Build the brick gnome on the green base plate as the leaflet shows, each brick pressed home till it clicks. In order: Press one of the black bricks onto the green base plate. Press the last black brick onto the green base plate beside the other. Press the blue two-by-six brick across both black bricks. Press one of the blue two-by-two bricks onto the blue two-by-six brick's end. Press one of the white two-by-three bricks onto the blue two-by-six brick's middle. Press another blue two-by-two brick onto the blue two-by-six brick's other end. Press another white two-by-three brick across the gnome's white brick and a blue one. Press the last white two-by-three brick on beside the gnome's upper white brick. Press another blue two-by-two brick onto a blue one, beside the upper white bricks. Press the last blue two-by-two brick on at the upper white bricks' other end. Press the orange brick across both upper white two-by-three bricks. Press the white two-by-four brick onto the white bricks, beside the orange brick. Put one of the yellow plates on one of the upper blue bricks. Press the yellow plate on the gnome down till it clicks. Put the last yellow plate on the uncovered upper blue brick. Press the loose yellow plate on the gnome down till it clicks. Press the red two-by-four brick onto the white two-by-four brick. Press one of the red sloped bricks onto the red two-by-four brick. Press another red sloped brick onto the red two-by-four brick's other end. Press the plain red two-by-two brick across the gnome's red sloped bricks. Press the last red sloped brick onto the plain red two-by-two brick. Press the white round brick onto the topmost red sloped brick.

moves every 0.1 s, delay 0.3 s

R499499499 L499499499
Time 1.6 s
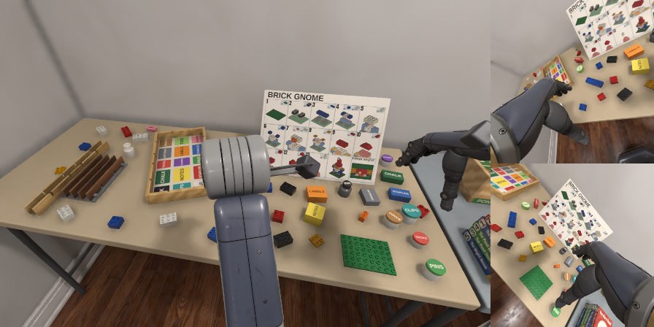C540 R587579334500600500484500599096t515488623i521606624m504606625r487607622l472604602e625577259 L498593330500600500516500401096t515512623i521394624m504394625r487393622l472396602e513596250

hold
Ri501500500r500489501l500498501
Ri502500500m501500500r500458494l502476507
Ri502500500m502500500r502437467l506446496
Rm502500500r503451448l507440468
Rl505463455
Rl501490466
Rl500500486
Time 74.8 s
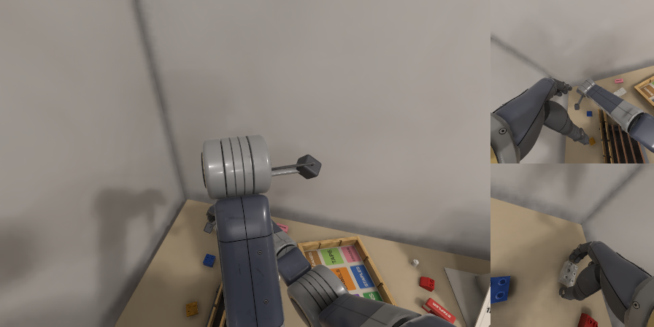C540 R478683379500600500434500575064t515507625i524586625m506586626r490540566l478539559e536619295 L498593329500600500516500401096t515512623i521394624m504394625r487393622l472396602e513596250

Ri500495500m500495500
Rt500504500i500495500m500495500
Ri500495500m500494500
Rt500504500i500495500m500494500
Rt500504500i500495500m500494500
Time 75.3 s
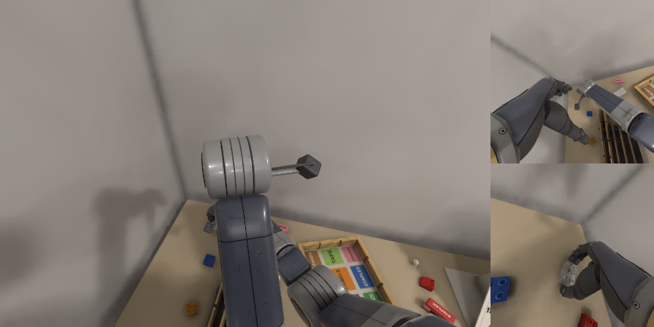C540 R478683379500600500434500575055t515510625i524580625m506580626r490540566l478539559e536619295 L498593329500600500516500401096t515512623i521394624m504394625r487393622l472396602e513596250

Rt500504500i500495500m500497500
Rt500501499i500499500
Rt500508499i500498499m500496498r500500499
Rt500515498i499495499m500493498r500500497l501501498
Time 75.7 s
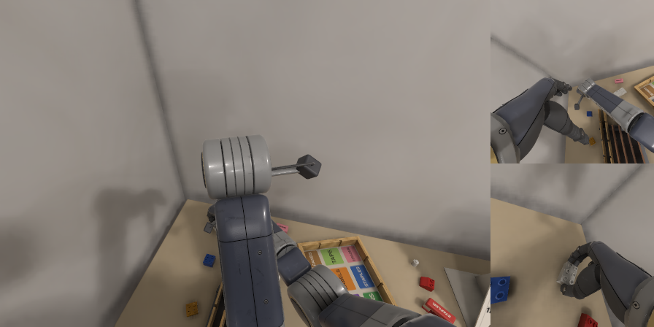C540 R478683379500600500434500575045t515513625i524574625m506573626r490540566l478539559e536619295 L498593329500600500516500401096t515512623i521394624m504394625r487393622l472396602e513596250

Rt501519497i499492498m500491497
Rr500500497l501501497
Rt501518497i499491498m500490497r500500497
Rr500500497l500500498
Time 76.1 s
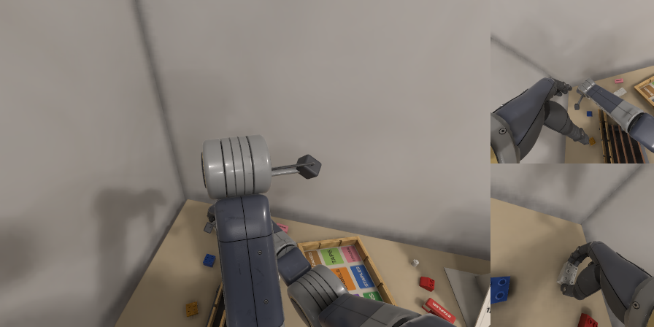C540 R478683379500600500434500575043t515515624i524573625m506573625r490540564l479539558e536619295 L498593329500600500516500401096t515512623i521394624m504394625r487393622l472396602e513596250

Ri499491499r500500497l500500498
hold
R500497499m499490497r500501497l500501498
R501490498
R504483498l500501498
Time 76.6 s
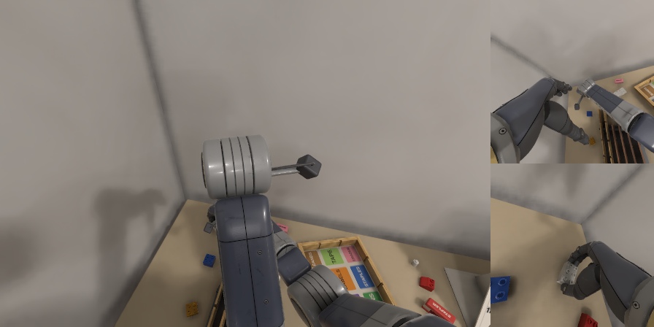C540 R478683379500600500434500575043t515515624i524573625m507572625r490540560l479540555e536619295 L498593329500600500516500401096t515512623i521394624m504394625r487393622l472396602e513596250

R513481496500501500500r500501498l500501498
R523483493500503500500
R535484490500504500500
R544485488500505500500r499502499
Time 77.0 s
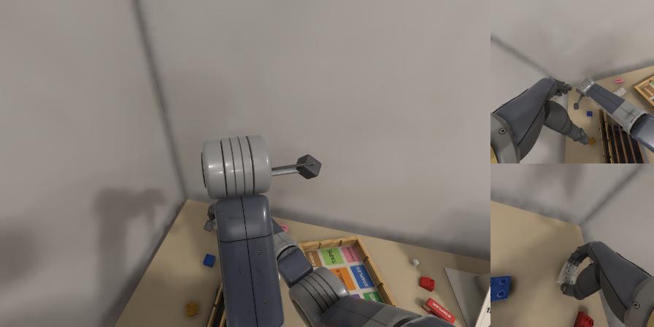C540 R478679378500600500434500575043t515515624i524573625m506572625r490541558l478541553e538620294 L498593329500600500516500401096t515512623i521394624m504394625r487393622l472396602e513596250

R548487488499507500500
R548488488499507500500
R548489488500507500500
R548490487500507499500
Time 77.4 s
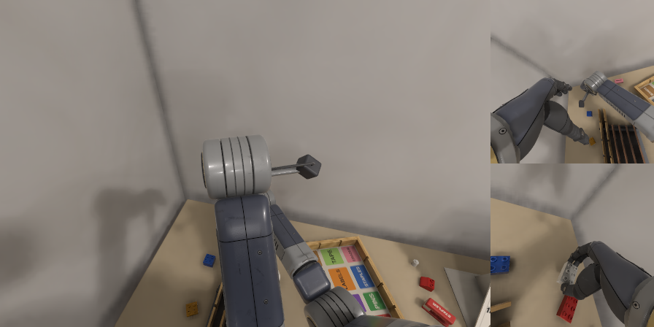C540 R493672375500600501438499579043t515515624i524573625m506572625r490542556l478542551e545626286 L498593329500600500516500401096t515512623i521394624m504394625r487393622l472396602e513596250

R548490487499507499500
R547489488499507500500
R544490489500506500500
R538492490500505499500
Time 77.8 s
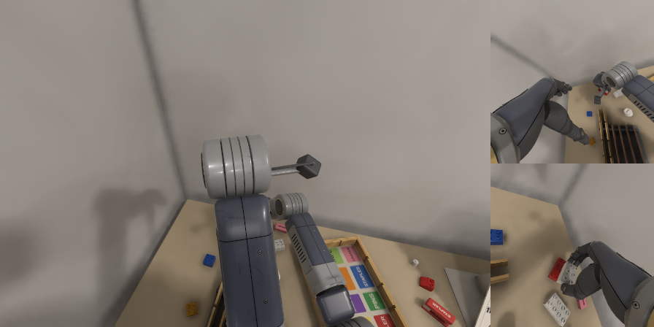C540 R514668370500600500447499585043t515515624i524573625m506572625r490543556l478542551e551631276 L498593329500600500516500401096t515512623i521394624m504394625r487393622l472396602e513596250

R529494492
R520495494500502500500
R510497496
R502499498
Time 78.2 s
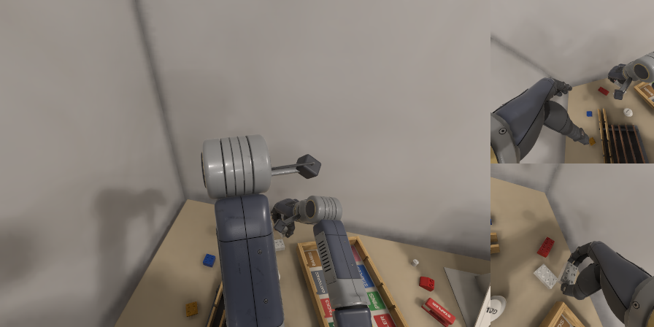C540 R533664366500600500456500590043t515515624i524573625m506572625r490543556l478542551e554634270 L498593329500600500516500401096t515512623i521394624m504394625r487393622l472396602e513596250

hold
hold
B498498499
B490493494
B479485487
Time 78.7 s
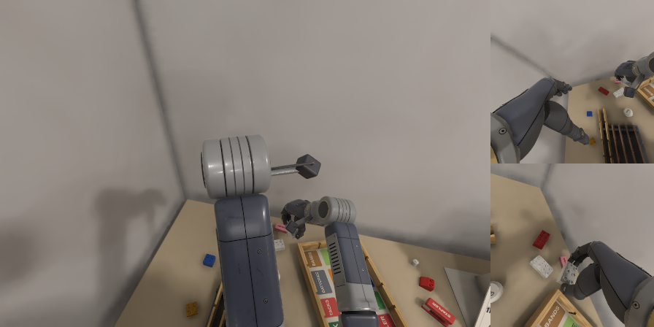C540 R539663365499600500457500590043t515515624i524573625m506572625r490543556l478542551e554634268 L498593329500600500516500401096t515512623i521394624m504394625r487393622l472396602e513596250

R502498496500500500500 B468478481
B459472477
B453468473
R501499499 B450465471
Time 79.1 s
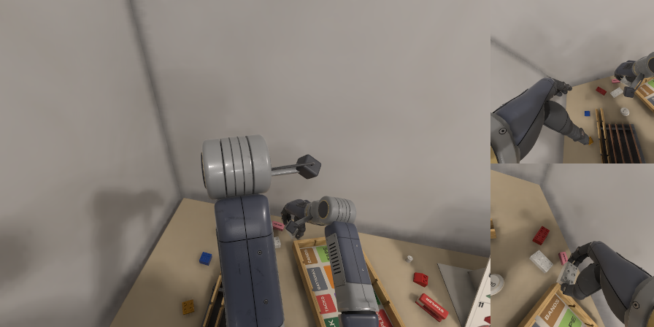C541 R540663363500600500457500590043t515515624i524573625m506572625r490543556l478542551e557634266 L499593329500600499516499401096t515512623i521394624m504394625r487393622l472396602e515596248

B449465470
B451467471
B455470473
B462474477
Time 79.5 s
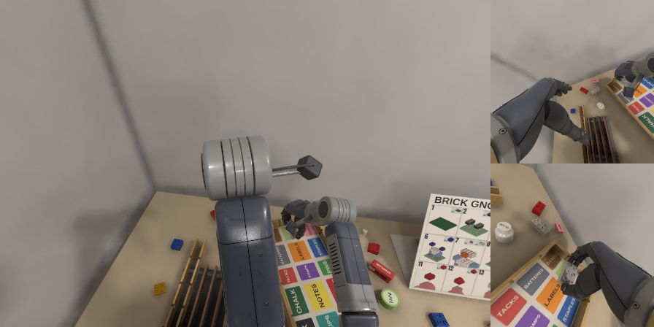C540 R539663364500600500457500590043t515515624i524573625m506572625r490543556l478542551e554634268 L498593329500600500516500401096t515512623i521394624m504394625r487393622l472396602e513596250

B471480483
B481487489
B492494495
B495495496
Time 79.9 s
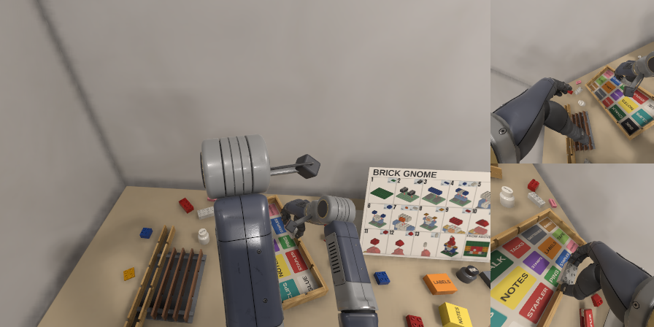C540 R538663365500600500457500590043t515515624i524573625m506572625r490543556l478542551e553634270 L498593330500600500516500401096t515512623i521394624m504394625r487393622l472396602e512596251

B489488492
B479477485
B470468479
B463462474
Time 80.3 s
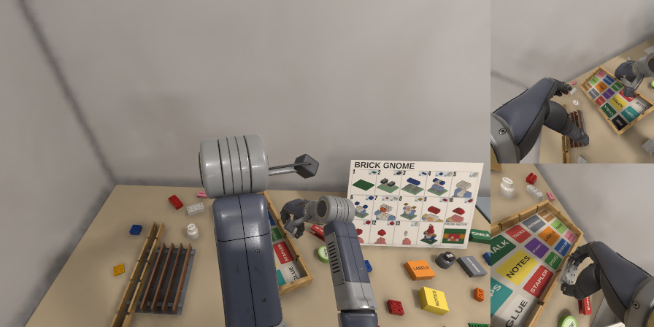C540 R539663365500600500457500590043t515515624i524573625m506572625r490543556l478542551e554634269 L498593330500600500516500401096t515512623i521394624m504394625r487393622l472396602e513596251

B459458471
B457456470
B457456470
B460459472
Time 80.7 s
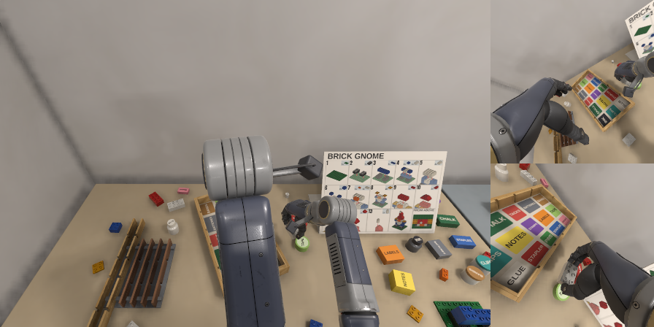C540 R540663364500600500457500590043t515515624i524573625m506572625r490543556l478542551e555634267 L499593328500600500516500401096t515512623i521394624m504394625r487393622l472396602e513596249

B464464475
B470470479
B478477484
B487486490
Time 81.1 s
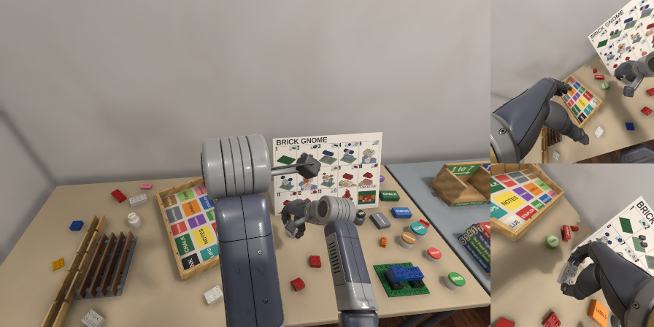C540 R539663365500600500457500590043t515515624i524573625m506572625r490543556l478542551e554634269 L498593329500600500516500401096t515512623i521394624m504394625r487393622l472396602e512596250

hold
hold
hold
hold
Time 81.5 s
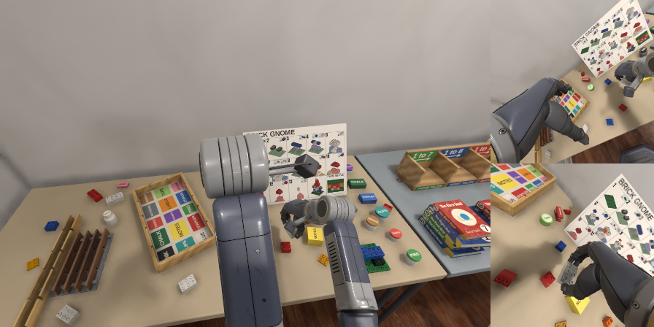C540 R538663365499600500457500590043t515515624i524573625m506572625r490543556l478542551e553634270 L497593330499600500516500401096t515512623i521394624m504394625r487393622l472396602e511596252

hold
hold
hold
hold
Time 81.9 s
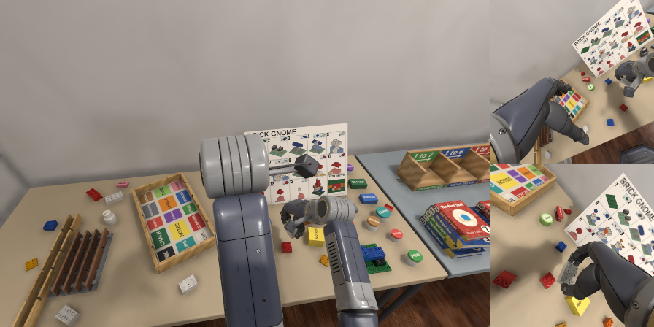C540 R539663364500600500457500590043t515515624i524573625m506572625r490543556l478542551e555634268 L498593329500600500516500401096t515512623i521394624m504394625r487393622l472396602e514596250

hold
hold
R510498495500501500500
R523498490500503500500
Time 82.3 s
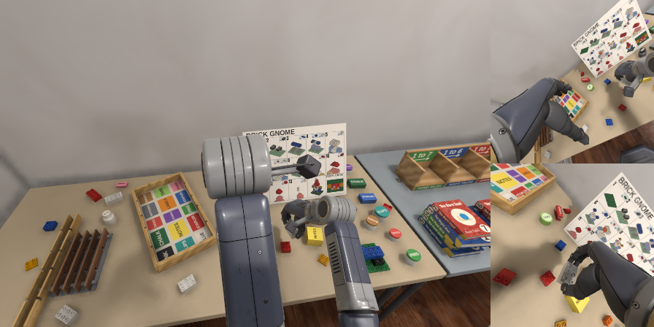C540 R539663365500600500457500590043t515515624i524573625m506572625r490543556l478542551e554634269 L498593329500600500516500401096t515512623i521394624m504394625r487393622l472396602e513596250

R536497488501505500500
R545496488500506500500
R549496487500507500500
R550496487500507500500
